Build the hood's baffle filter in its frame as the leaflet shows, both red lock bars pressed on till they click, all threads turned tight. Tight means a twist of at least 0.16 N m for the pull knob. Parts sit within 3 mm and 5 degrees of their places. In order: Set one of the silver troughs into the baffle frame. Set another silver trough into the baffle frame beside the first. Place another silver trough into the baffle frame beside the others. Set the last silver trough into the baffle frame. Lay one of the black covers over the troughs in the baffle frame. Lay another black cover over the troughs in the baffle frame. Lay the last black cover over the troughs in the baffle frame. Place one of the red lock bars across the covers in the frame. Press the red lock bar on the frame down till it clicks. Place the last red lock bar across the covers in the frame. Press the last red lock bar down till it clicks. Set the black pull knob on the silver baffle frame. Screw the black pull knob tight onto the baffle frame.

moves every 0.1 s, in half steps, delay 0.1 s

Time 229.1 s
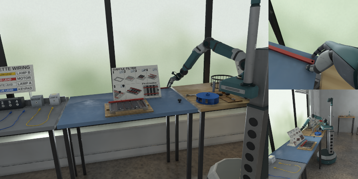C515 R578638748447585495492500600022t515521624i515572625m507543571e651531676

R492496499501500502500
R473490496501498504500
R451490493499498506500
R434494491498498507500
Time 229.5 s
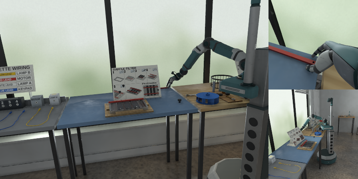C515 R575637748445584495491500600022t515521624i515573625m507543574e649533675

R426498491499496508500
R423500490500496510500
R424504489500496510500
R428506491499498508500
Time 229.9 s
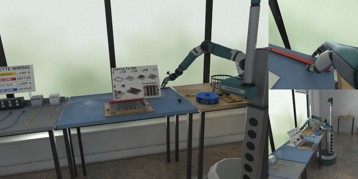C515 R559636746441580493489500599022t515521624i515573625m507543574e643540673

R440508492499498508500
R457510494
R473510496501498504500
hold
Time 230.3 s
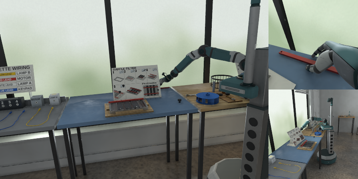C515 R548638744438578492487500599022t515521624i515573625m507543574e639548672

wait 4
Rt499500500
hold
hold
Rt499505500i500495500
hold
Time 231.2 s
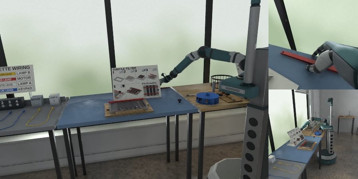C515 R547638744437577492487500599022t516521624i515573625m507543574e639548672

Ri500495500
Rt500504500i500495500
Rt500504500i500495500
Rt499504500i500495500
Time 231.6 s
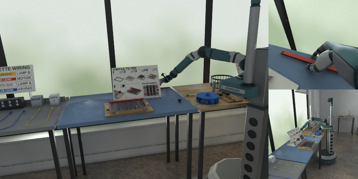C515 R547638744437577492487500599014t516526624i515567625m507543574e639548672

Rt499504500i500495500
Rt499504500i500495500
Rt499505500i500494500
Rt499505500i501494500
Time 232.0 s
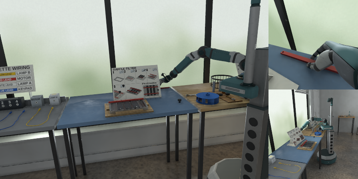C515 R547638744437577492487500599006t516531625i515560626m507543574e639548672

Rt500503499i501496499
Rt500508498i501492497m500500498
Rt500512496i502489495m500500497
Rt500508497i501493497m500500497
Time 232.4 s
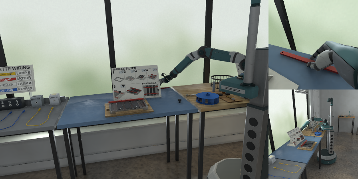C515 R547638744437577492487500599005t516531625i516558626m507543573e639548672

R503490500t500506498i501495498m500500497
R507470502500502500500m500500497
R522452508500504500500m500500497
R548448515500506500500m500500497
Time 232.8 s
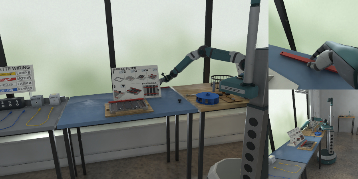C515 R548635744437577492488500599005t516532624i516559625m507544569e641543672

R569450519500508500500
R578452520500510500500m500501498
R585458516499512498500t501508498i501493498m500501498
R591464514499512498500t501509497i501491497m500501498
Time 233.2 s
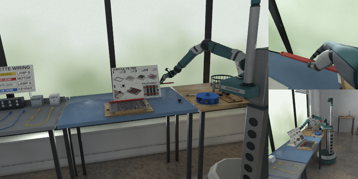C515 R560626748436577496493499600005t516532624i516559625m507544566e646533672

R599470508500512500500t501510497i502490497m500500498
R606474504500512500500t501511497i502489496m500500498
R607478493499512498500t501512497i502487496
R606480479499512498500
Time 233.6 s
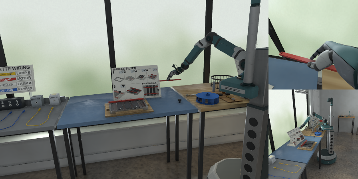C515 R583619750436577502503499600004t516532624i516558625m507545564e658517671

R597478458500508500500i502488496
R582478436500504500500
R562480414499500498500
R545482402499496498500
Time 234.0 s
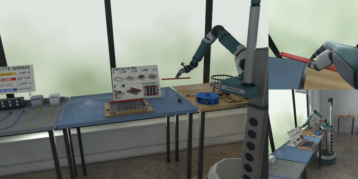C515 R601614740436577506508499600004t516532624i516558626m507545563e667505663

R530484394499492498500
R522484390499490498500
R512484388499488498500
R502486388500486500500
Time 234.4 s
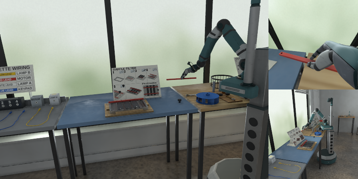C515 R608611719437577502503499600004t516532624i516558625m507545563e671495652

R489488388500482500500
R474488388499478498500
R459490392497476500500t502513496
R447492396498474501500
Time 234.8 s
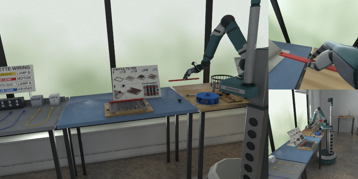C515 R606608696437578494490499599004t516532624i516558625m507545563e673491642

R439494398498472501500
R433494400500472500500
R431494401500472500500
R429494403498472501500
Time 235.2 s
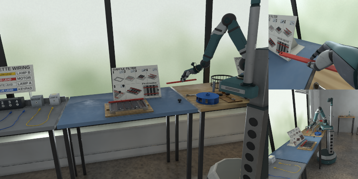C515 R595607677439577483472499596004t516532624i516558626m507545563e670490636

R428494401498472501500
R430494400497472500500
R430494400500474500500
R431494401498474501500
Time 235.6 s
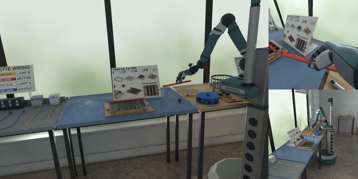C515 R581606658444578472455500589004t516532624i516558626m507545563e665491631

R431494401498474501500
R431494399500476500500
R431494399500476500500
R433494400498478501500
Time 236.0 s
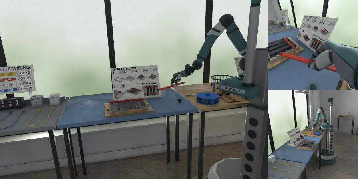C515 R570605641448578464442500582004t516532624i516558626m507545563e661492627

R435494403498478501500
R438494406500480500500
R446494420500484500500
R460496437498488501500
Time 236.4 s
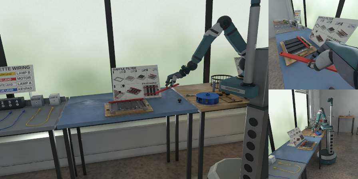C515 R556604621455578456430500571004t516532624i516558626m507545563e654495620

R476498460498492501500
R489498480t503513496
Rt503509497i501492497
Rt502505498i500495498
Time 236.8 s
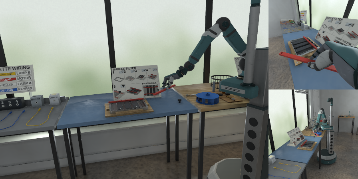C515 R551603614457577454427500568004t516532624i516558626m507545563e653496619

Rt501505499m500500501
R500496500
R500484500e498484501
R500468500e497466500
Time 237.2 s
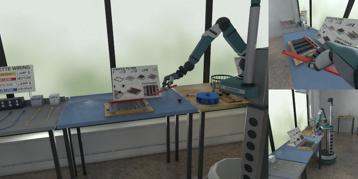C515 R551603614457577453427500568005t518532624i516559625m507545564e653495618

R500452500e500454500
R500444500e507450499
R501446502e507452499
R501454502e503456500
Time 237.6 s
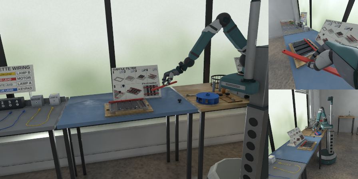C515 R551593614457577453427500568005t518532624i516559625m507545564e653486618

R500460500e500458500
R500460500e500458500
R502458499t499506498m499500501e500458500
R501464502e494460499
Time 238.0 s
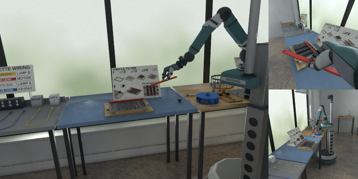C515 R551584614457577453427500568005t518532624i516559625m507545564e653477618

R500480500e490472500
hold
hold
hold
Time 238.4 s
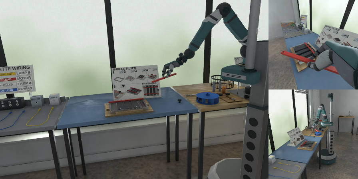C515 R551581614457577453427500568005t516532624i516559625m506545565e652474618

hold
hold
B499500498
B498500494
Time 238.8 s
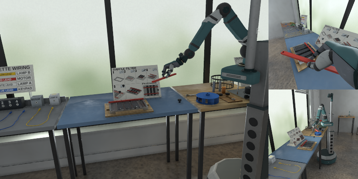C515 R551581614457577453427500568005t516532624i516559625m506545565e652474618

B496500488
B494500482
B491500476
R501498502 B489500470
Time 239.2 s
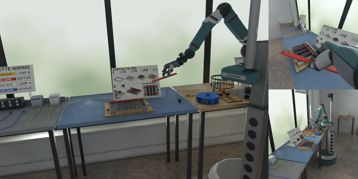C515 R553581618455577455429500571005t516532624i516559625m506545565e654474619

B487500465
R501498502500500500500 B485501459
R501500502 B483501454
B481501450
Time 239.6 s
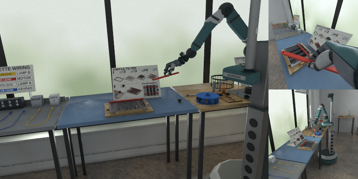C515 R558581630451577460437500578005t516532624i516559625m506545565e659474620

B480501446
B478501440
B476501435
R501498502 B475502432
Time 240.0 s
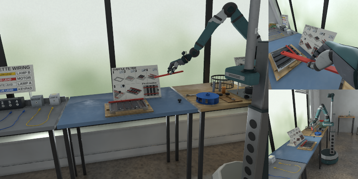C515 R566581643446577467448500586005t516532624i516559625m506545565e664474620

B474502428
B472502425
R501500502 B470502422
B470502419
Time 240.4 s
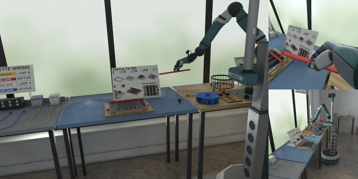C515 R582581662440577479467500594005t516532624i516559625m506545565e673474618

R500500500500500500500 B469503416
R501500502 B468503414
B467503413
B467503413
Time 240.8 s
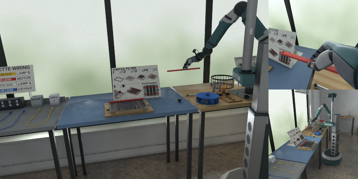C515 R607581680437577496494500600005t516532624i516559625m506545565e684474613

B467503410
B467503410
R501500502 B467503410
B466503410
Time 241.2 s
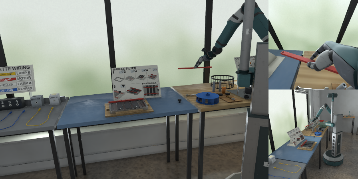C515 R632581690437577510516500599005t516532624i516559625m506545565e691474608

B466503410
B467503411
B468503412
B468503413
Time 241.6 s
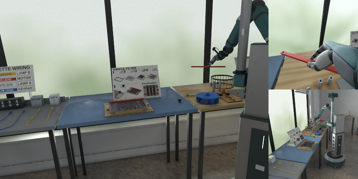C515 R666581693443577528544500590005t516532624i516559625m506545565e699474597

B469503416
Rt500505499 B470503419
B471503422
B471503424
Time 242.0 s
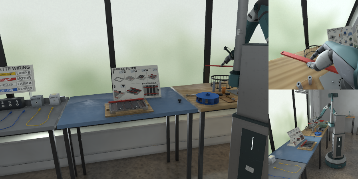C515 R694581689451577541564500577005t516532624i516559625m506545565e703474587

B473503428
Rt500506498 B474503432
R500500500 B476502436
B477502440
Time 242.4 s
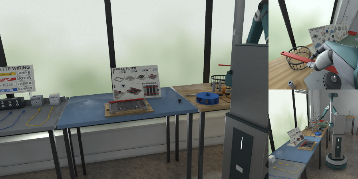C515 R716581680461577550579500561005t516532624i516559625m506545565e704474579

Rt500505499 B479502444
R500500500 B481502448
B483502454
B485502459
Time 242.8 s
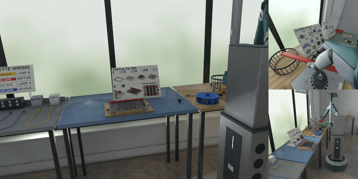C515 R731581670469577556588500548005t516532624i516559625m506545565e704474572

B487502464
B489502469
R500498500 B491502474
B493501480
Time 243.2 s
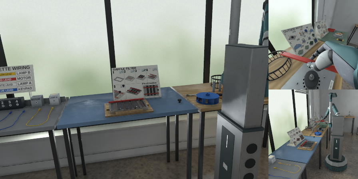C515 R740581663475577558592500540005t516532624i516559625m506545565e703474569

B495501485
R498500501 B497501490
B498501496
R500500500 B495501505
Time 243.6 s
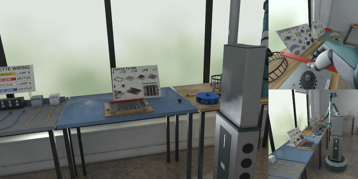C515 R743581660477577559593500536005t516532624i516559625m506545565e702474567

B489501517
Rt501506498 B481501533
R494498499t501508498i501493498 B474500548
R496498501t501506499i501494499 B468499563
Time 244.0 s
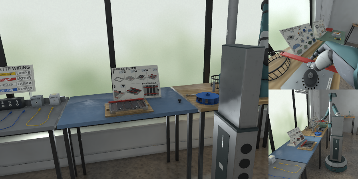C515 R735581662475577559592500539005t516532624i516559625m506545565e697474568

R496500501 B462498575
Rt500505499i501494498 B457497582
R496498498 B453496588
B451495592
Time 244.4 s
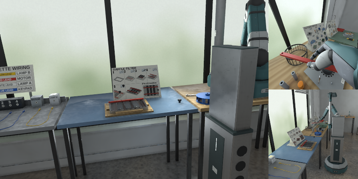C515 R690581671464577553583500556005t516532624i516559626m506545565e667474572

R499498498 B449495593
R499500498500500500500t501506498 B448495591
B449494589
R500498497 B452495585
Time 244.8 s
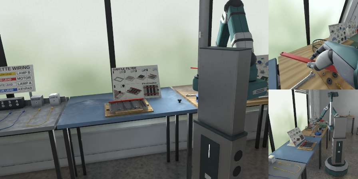C515 R633581670453577542567500574005t516532624i516559625m506545565e635474568

Rt501505499 B455495577
Rt501506498i501493498 B459496568
Rt501505499i501494499 B464496560
Rt501507498i501494498 B470497548
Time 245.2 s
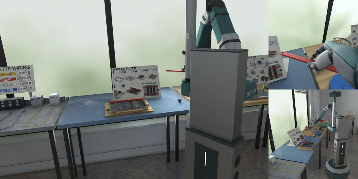C515 R590581659445577533551500586005t516532624i516559625m506545565e615474561

R504500502t500506499 B477497536
Rt501507498i501493497m500500499 B484498522
R504500502t500506499i500495499 B492498510
R504500502
